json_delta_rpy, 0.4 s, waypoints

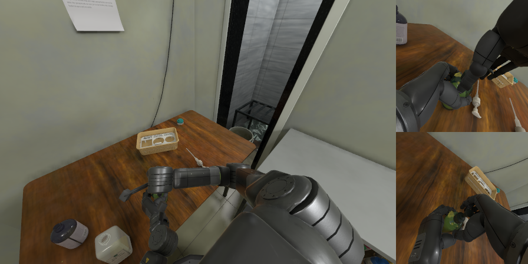R 401 -129 125, 0 0 -100, 98 -19 0, 60, tips 15 9 124, 21 85 125, 4 84 125, -13 83 121, -28 86 110. L 410 -136 76, 57 -71 -42, -78 -62 0, 46, tips 17 -14 124, 20 -73 125, 4 -76 125, -12 -78 121, -27 -88 110. Base. Head -42 38. Camera 65 -59 674, 57 -53 -63, -67 -74 1

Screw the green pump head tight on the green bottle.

{"right": {"position": {"x": 0.5, "y": 0.2, "z": -0.7}, "rotation": {"roll": 0.4, "pitch": 0.3, "yaw": 12.5}, "grip": 0.68, "thumb": {"thumb_x": 0.0, "thumb_y": -2.2, "thumb_z": 0.1}, "index": {"index_x": 0.0, "index_y": 1.1, "index_z": 0.0}, "middle": {"middle_x": 0.2, "middle_y": 3.2, "middle_z": 0.0}, "ring": {"ring_x": 0.0, "ring_y": 4.5, "ring_z": 0.0}, "little": {"little_x": 0.0, "little_y": 3.6, "little_z": 0.0}}, "left": {"position": {"x": 0.2, "y": 0.4, "z": -0.1}, "grip": 0.32, "thumb": {"thumb_x": 1.2, "thumb_y": -28.5, "thumb_z": -5.9}, "index": {"index_x": -0.1, "index_y": 18.7, "index_z": -4.8}, "middle": {"middle_x": 0.4, "middle_y": 9.6, "middle_z": -2.4}, "ring": {"ring_x": -0.2, "ring_y": 3.4, "ring_z": -0.4}, "little": {"little_x": -0.2, "little_y": -1.1, "little_z": 0.0}}, "base": {"forward": -0.1, "left": 0.2, "turn_left": 0.0}}
